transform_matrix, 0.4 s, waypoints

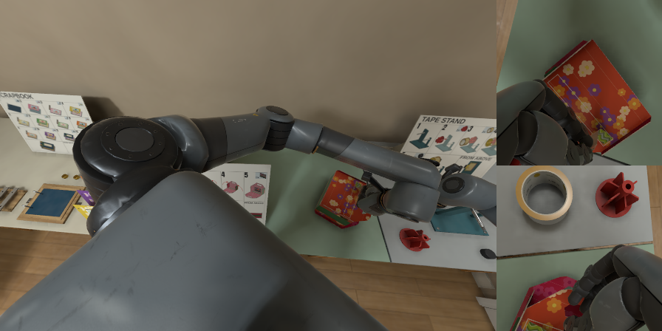R 589 -208 148, 11 72 -69, -10 -68 -72, 12, tips 17 33 123, 25 61 125, 6 61 125, -13 40 67. L 532 -137 204, 88 6 -47, 46 8 88, 0, tips 17 -38 123, 24 -51 125, 6 -52 125, -14 -43 57. Base. Head 40 60. Camera 101 42 740, 38 32 -87, 64 -77 0
right matrix: 0.989 -0.099 0.108 0.589 -0.147 -0.683 0.715 -0.208 0.003 -0.723 -0.690 0.148; gripper: 0.012; thumb: 0.017 0.033 0.123; index: 0.025 0.061 0.125; middle: 0.006 0.061 0.125; ring: -0.013 0.040 0.067
left matrix: -0.096 0.464 0.881 0.532 0.994 0.084 0.064 -0.137 -0.044 0.882 -0.469 0.204; gripper: 0.000; thumb: 0.017 -0.038 0.123; index: 0.024 -0.051 0.125; middle: 0.006 -0.052 0.125; ring: -0.014 -0.043 0.057
base: 0.000 0.000 0.000
head: 0.698 1.049

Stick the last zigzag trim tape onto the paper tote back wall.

right matrix: 0.989 -0.099 0.108 0.600 -0.147 -0.684 0.715 -0.170 0.003 -0.723 -0.691 0.143; thumb: 0.017 0.031 0.123; index: 0.025 0.062 0.125
left matrix: -0.091 0.514 0.853 0.522 0.995 0.084 0.056 -0.138 -0.043 0.854 -0.519 0.188; thumb: 0.018 -0.045 0.121; index: 0.023 -0.046 0.123; middle: 0.006 -0.050 0.124; ring: -0.013 -0.043 0.057
base: 0.000 0.000 0.001
head: 0.697 1.048
